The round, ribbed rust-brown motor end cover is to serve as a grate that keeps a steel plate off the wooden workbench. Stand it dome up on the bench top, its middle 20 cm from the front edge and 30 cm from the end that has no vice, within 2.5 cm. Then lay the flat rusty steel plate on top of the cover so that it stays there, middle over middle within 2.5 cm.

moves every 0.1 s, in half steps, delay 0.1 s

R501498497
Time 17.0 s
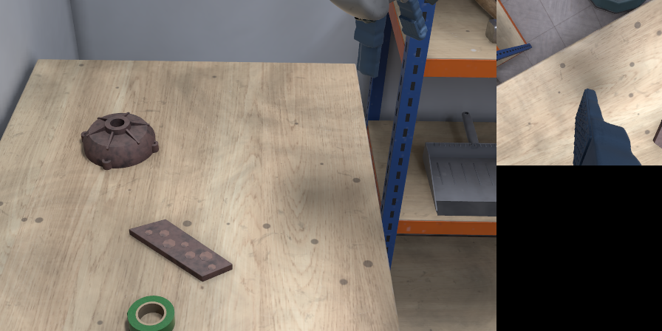C539 R540641480500600500427500432090e581529407

R494500500501498502500
R482504504501496504500
R462512513504492505500
R440520521505488509500
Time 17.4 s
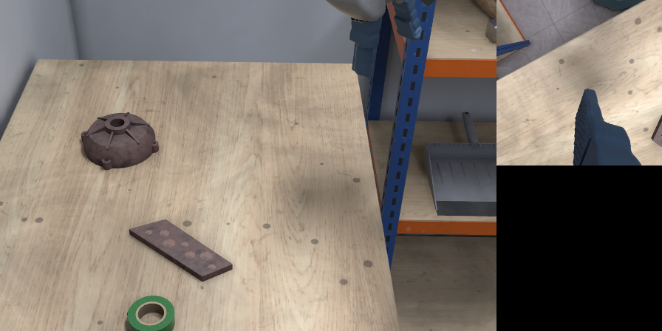C539 R537642481498600501429499430090e579530409

R419524528506484511500
R408528534507480514500
R403530536508478516500
R401532537508480516500
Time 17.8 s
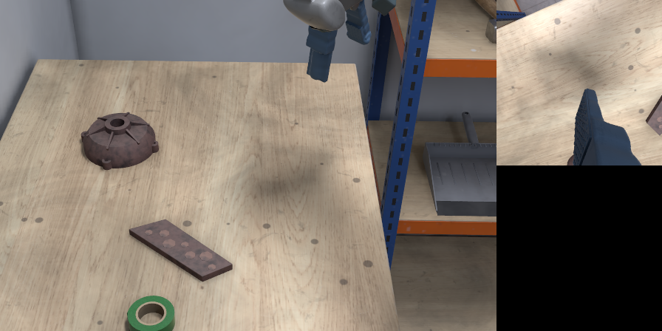C539 R518648488489599504439496421090e571536417

R400530535510480516500
R400530535510478516500
R402530534508478516500
R401532537509480518500
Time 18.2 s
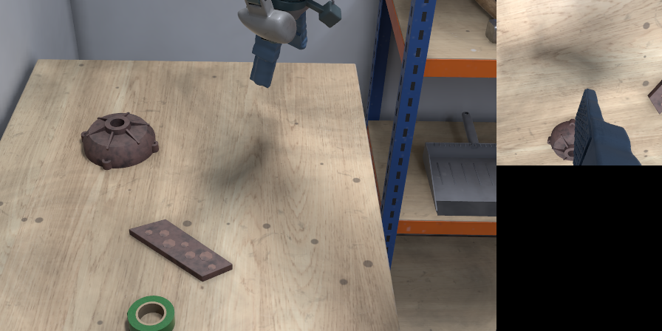C539 R497655496479597506452495412090e561545425

R401530537509480518500
R401530537509480518500
R403530536510480516500
R403530536510478516500
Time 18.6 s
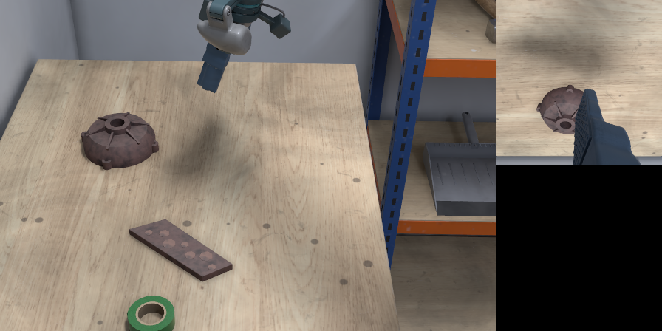C539 R477663504467594507466496406090e551557433

R400528535509478518500
R401528537509480518500
R406528535508482516500
R413526530508482516500
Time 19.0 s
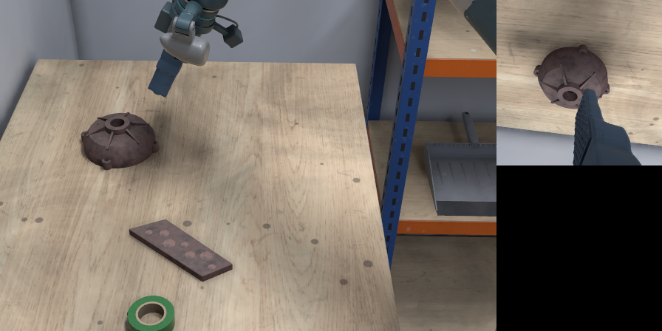C539 R456669511457590506481497402090e542573440

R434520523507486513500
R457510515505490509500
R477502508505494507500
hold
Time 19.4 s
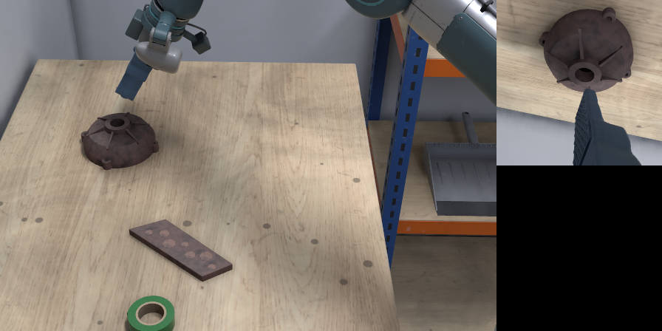C539 R446673515451587505489500401090e537584443

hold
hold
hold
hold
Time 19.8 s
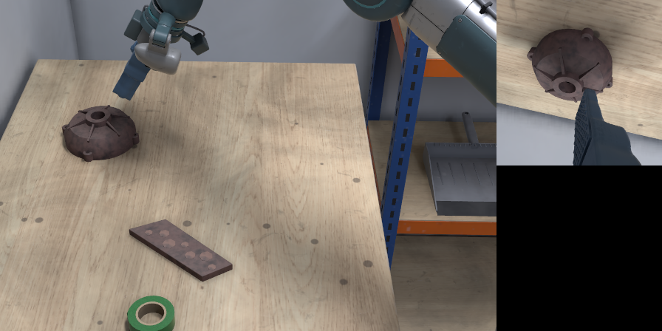C539 R446673515450587506489500401090e537584443

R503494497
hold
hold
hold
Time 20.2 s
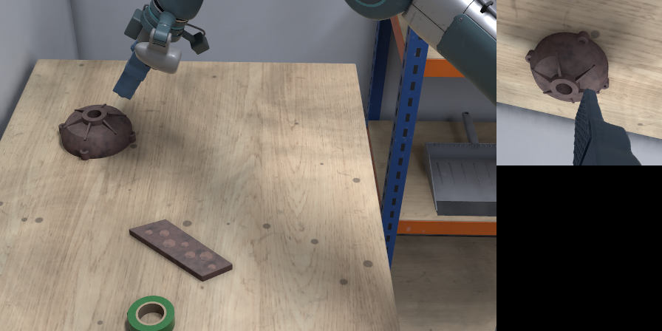C539 R446672515450587506489500401090e537584443

R498500501500504500500
R491504503500510500500
R482510509500520500500
R472514512500528500500
R465518516500534500500
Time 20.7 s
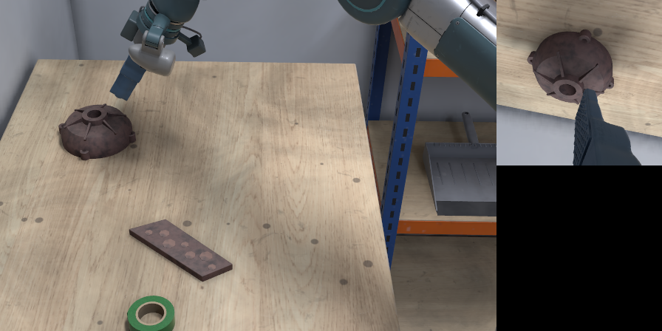C539 R443674517451587510479500402090e535587443

R462518518500536500500
R464522519500538500500
R465520516503536501500
R471520514503534501500
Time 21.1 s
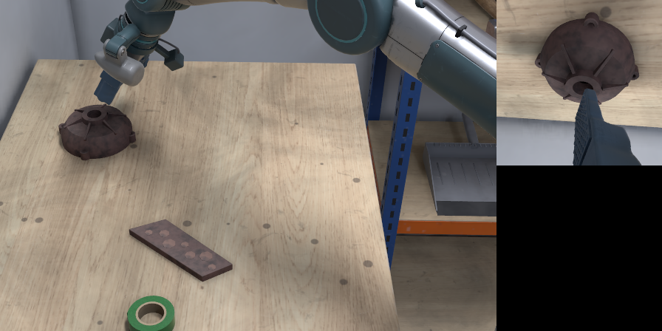C539 R435679520456587522455499411090e529598441

R478518510501528502500
R487522507500518500500
R493526505
R498526501
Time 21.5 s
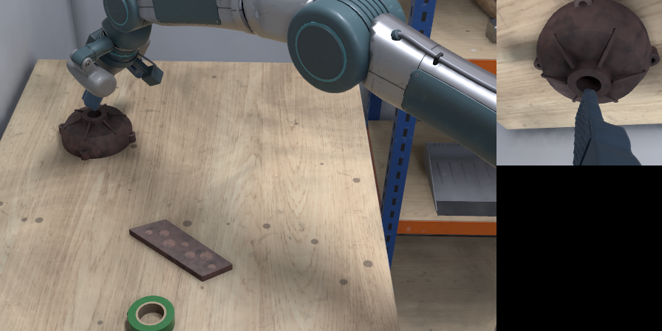C539 R430684523460587529441500420090e525609441

R501522497
R503512497
hold
hold
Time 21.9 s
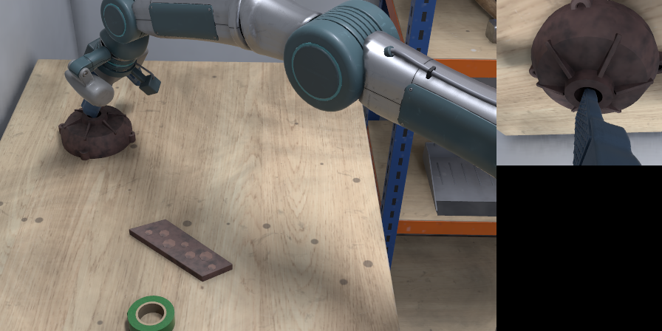C539 R430687523460587530441500420090e525612441

R513508493
R522508490
R540506486
R558502484499498498500
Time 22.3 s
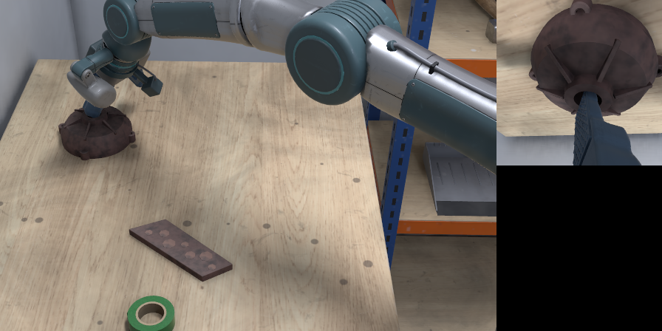C539 R431687522459586530441500420090e526604441

R575500478
R585500477499496498500
R586498474
R585498477497496499500
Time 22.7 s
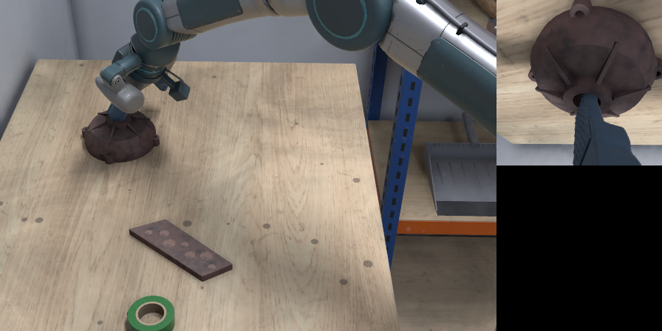C539 R446687519459586529442500418090e533585440

R583498477497496499500
R583496477499496498500
R584496479499496498500
R584496479500496500500
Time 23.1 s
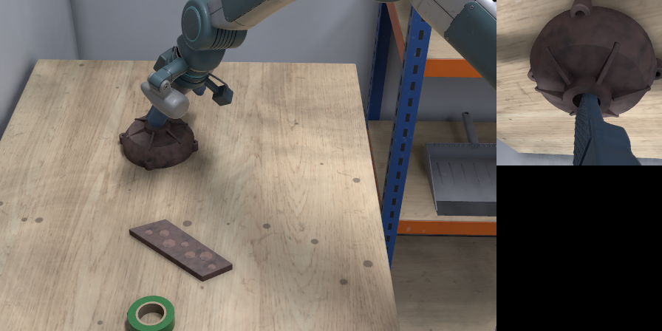C539 R462687514458587528444500417090e541572439

R584498481500496500500
R587502482499494498500
R586504485497492499500
R586504487497490499500
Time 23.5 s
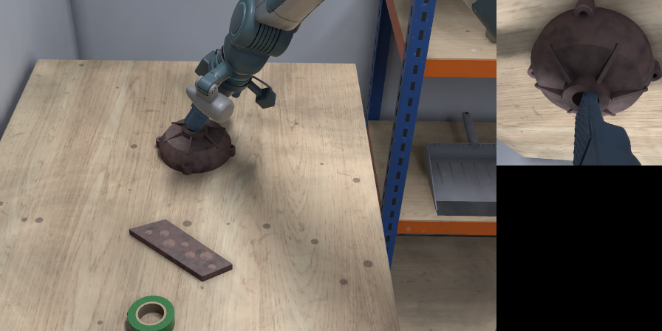C539 R479687511457586527447500415090e550564439

R582504492499488498500
R575506495499486498500
R554504498499484498500
R532502501500484500500
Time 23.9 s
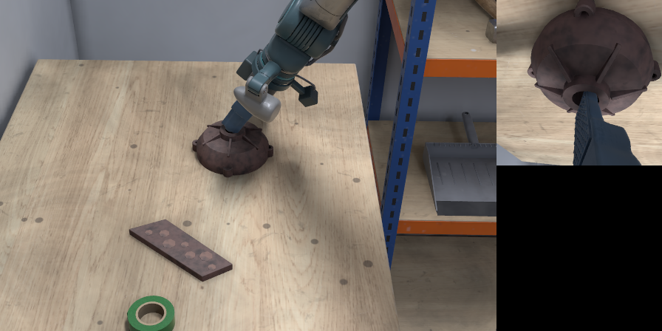C539 R494687510455587523455500411090e558560441

R516504503500486500500
R507504502500490500500
R504502499499490498500
R503502497499490498500
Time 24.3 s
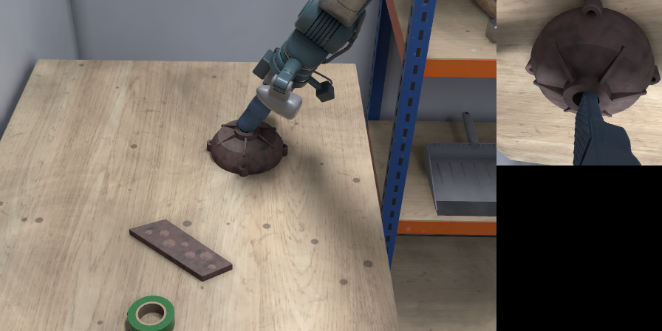C539 R497687511453586518463500407090e559561443

R504502499500490500500
R504500501500492500500
R505500502500492500500
R506500504500494500500
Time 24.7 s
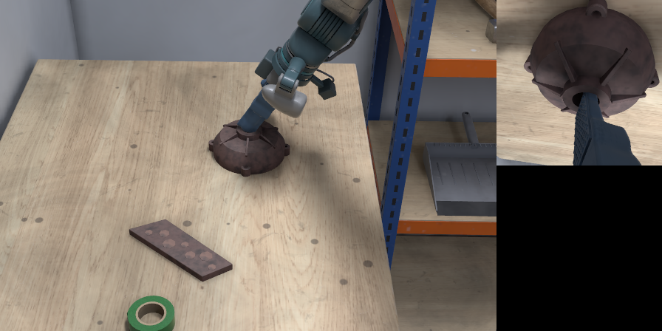C539 R497687511453587515469499405090e560562444

hold
R503498501
hold
hold
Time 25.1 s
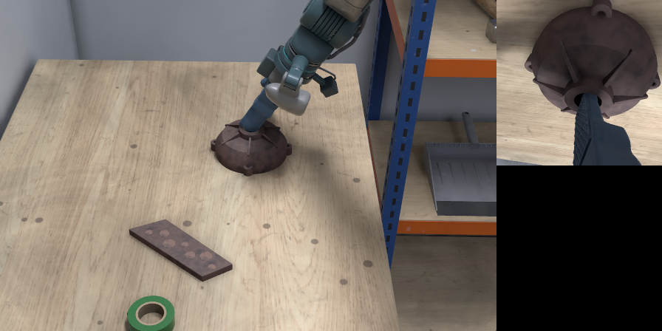C539 R498687512452587514471499404090e560562445

R501486497
R501474497502498499480
R499460490500500500500
R492456477499502498500
R484468455495506493500
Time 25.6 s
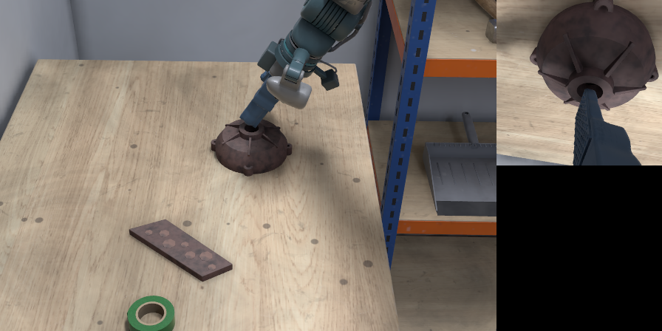C539 R498682511452587514471499404071e561558441

R479484435492510488500
R472496414488512485500
R467500401488514483500
R467500393488514483500
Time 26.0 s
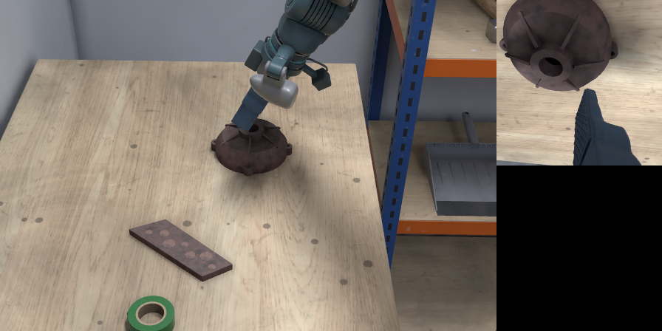C539 R493679497461591512464496407070e556552432

R467500393486516484500
R467500395486516484500
R467500395486516484500
R467500395486514484500
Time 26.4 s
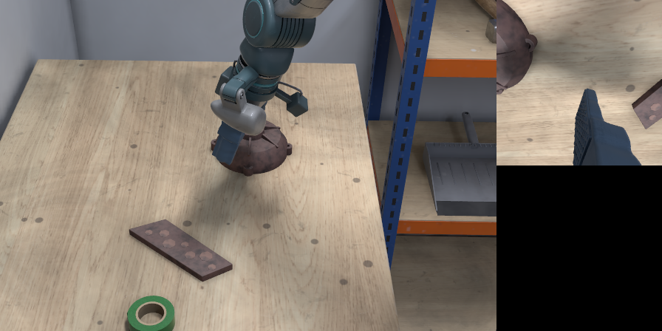C539 R486680475473596507453493412070e550549421

R468498397486516484500
R467500395485516482500
R468500397486516484500
R470500402486514486500
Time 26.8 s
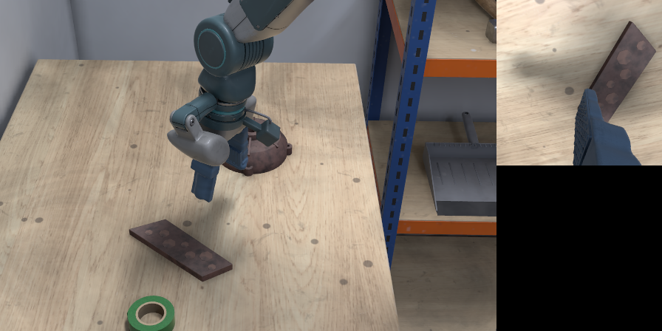C539 R479680453486599500443492418070e543549412

R476498413487512488500
R482498436490508491500
R489498462494506494500
R496498482
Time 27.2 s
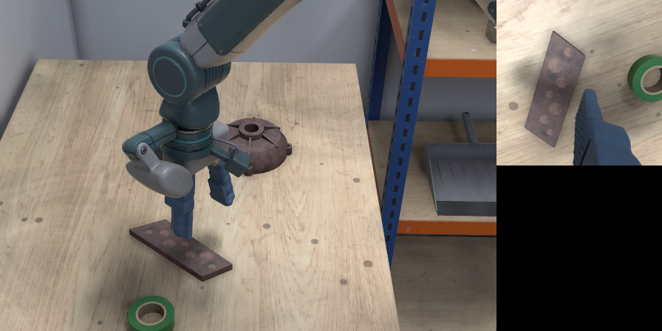C539 R474680438494600495436492424070e538550407

hold
hold
hold
hold
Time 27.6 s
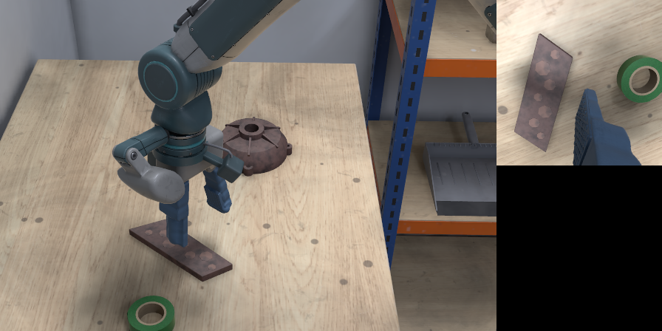C539 R474680436495600493435492425070e538550407

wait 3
R500506506
R494516513
R485532522
R478544529
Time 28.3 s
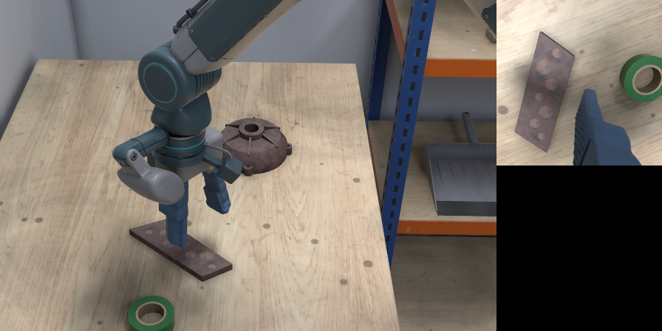C539 R473683438495600493435491425070e535554409

R482550527
R486546520
R493540511
R498534505
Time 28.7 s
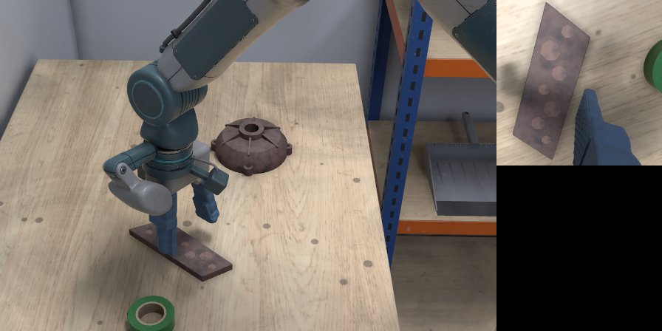C539 R468693443495600493435491424070e530562414

R501528502
R503522501
R503512501
hold
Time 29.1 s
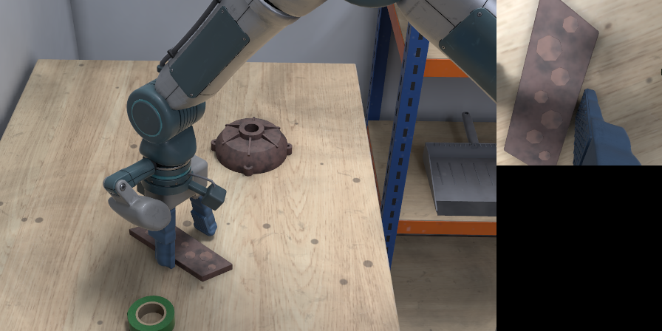C539 R468699444495600493435491425070e528565415

hold
R502500499498500501460
R502500499498500501460
R502500499500500500460
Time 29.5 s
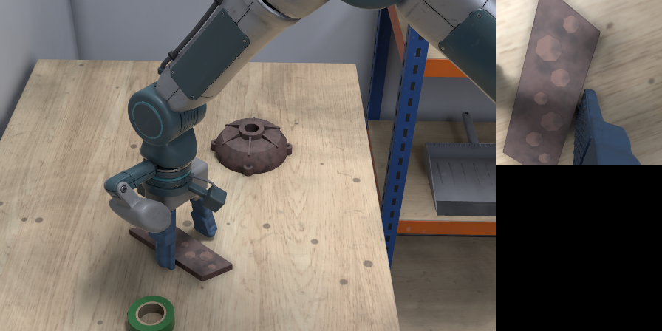C539 R468699444494600493435491425070e528565415

R502500499500502500460
R501500497500500500460
R501500497500500500490
R502494499500500500490
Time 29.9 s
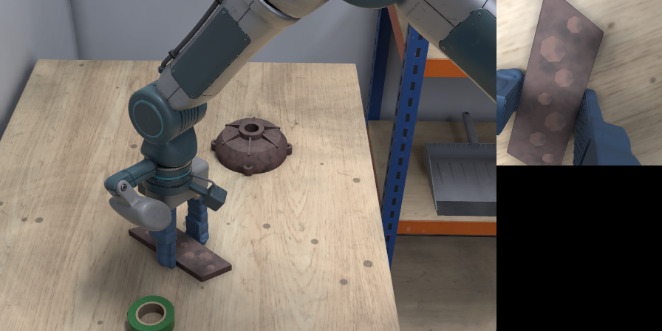C539 R468699444495600493435491425049e528565415

R505482502498500501490
R508458512
R513428525
R520410538
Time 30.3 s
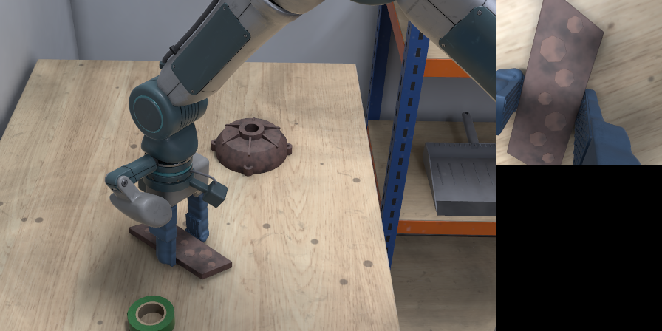C539 R469695445494600492435490425049e531561415

R526416550
R534438567502500499500
R540466584
R546484596
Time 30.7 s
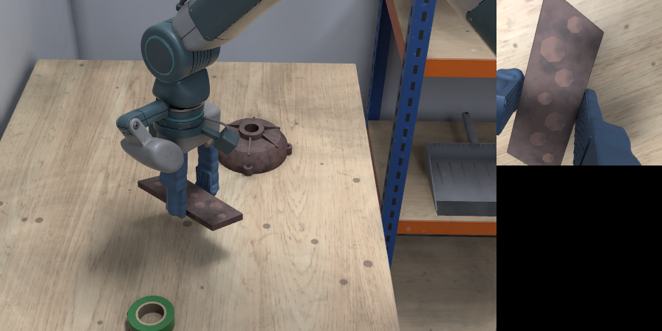C539 R475681459494600492435490425049e539556419

R548494602
R550496601
R548496600
R548496600
